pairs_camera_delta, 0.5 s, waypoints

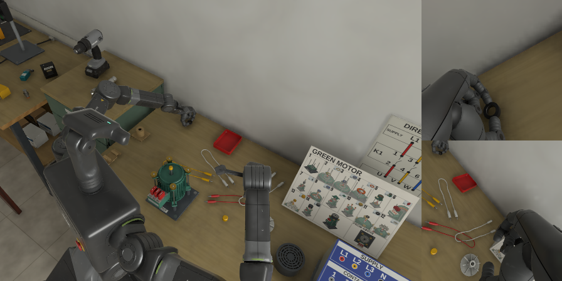R 122 150 1044, -5 66 75, 26 -72 65, 21, tips 16 22 107, 17 71 107, 7 44 74, -10 40 66, -21 39 59. L -111 -92 1700, 13 75 65, -57 60 -56, 11, tips 18 -28 106, 17 -64 108, 6 -44 66, -10 -40 59, -21 -40 53. Base. Camera 1225, 5 -66 -75

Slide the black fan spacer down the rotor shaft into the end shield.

R: position x=-1 y=+0 z=-1 rotation rx=+0.1 ry=+0.0 rz=+0.0 grip=+1 thumb thumb_x=+0 thumb_y=+0 thumb_z=+0 index index_x=+0 index_y=+1 index_z=+0 middle middle_x=+0 middle_y=+0 middle_z=+0 ring ring_x=+0 ring_y=+0 ring_z=+0 little little_x=+0 little_y=+0 little_z=+0 | L: position x=-8 y=+20 z=-101 rotation rx=-1.2 ry=+11.0 rz=+12.1 grip=-11 thumb thumb_x=+0 thumb_y=-2 thumb_z=-1 index index_x=+0 index_y=+5 index_z=-2 middle middle_x=+0 middle_y=-1 middle_z=-2 ring ring_x=-1 ring_y=-2 ring_z=-2 little little_x=+0 little_y=-1 little_z=-1 | base forward=+0 left=+0 turn_left=+0.0
